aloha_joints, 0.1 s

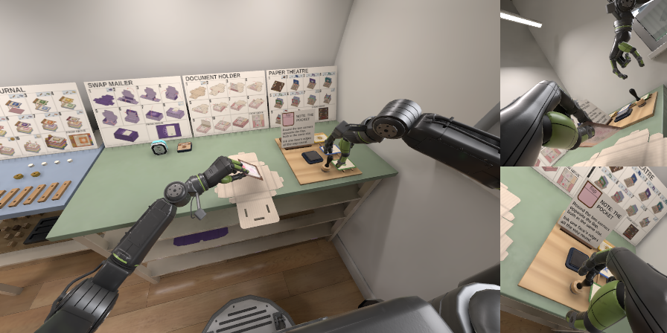R joints 84 83 -76 116 69 -69 42, 462 -386 944, 1 0 -100, 100 -10 0, 55, tips 15 12 124, 24 82 126, 7 82 125, -10 40 66, -21 39 59. L joints 33 20 -43 92 112 -29 -71, 501 -84 895, 28 -80 -53, -18 49 -85, 0, tips 16 -39 125, 18 -52 126, 7 -45 63, -10 -43 56, -22 -42 51. Torso joints 343. Base. Head -12 44. Camera 102 -19 1315, 70 -15 -70, -21 -98 0
[0.577, 0.347, -0.746, 1.611, 1.962, -0.506, -1.235, 0.00, 0.016, -0.039, 0.125, 0.018, -0.052, 0.126, 0.007, -0.045, 0.063, -0.010, -0.043, 0.056, -0.022, -0.042, 0.051, 1.462, 1.440, -1.319, 2.016, 1.204, -1.199, 0.726, 0.58, 0.015, 0.012, 0.124, 0.024, 0.082, 0.126, 0.007, 0.082, 0.125, -0.010, 0.040, 0.066, -0.021, 0.039, 0.059, 0.343, 0.000, 0.000, 0.000, -0.211, 0.769]

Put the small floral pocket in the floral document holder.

[0.591, 0.290, -0.776, 1.547, 1.925, -0.489, -1.244, 0.00, 0.017, -0.054, 0.120, 0.020, -0.037, 0.120, 0.007, -0.045, 0.063, -0.011, -0.042, 0.056, -0.021, -0.042, 0.051, 1.462, 1.440, -1.319, 2.018, 1.204, -1.200, 0.727, 0.58, 0.015, 0.012, 0.124, 0.024, 0.082, 0.126, 0.006, 0.082, 0.125, -0.010, 0.040, 0.066, -0.021, 0.039, 0.059, 0.343, 0.000, 0.000, 0.000, -0.210, 0.769]
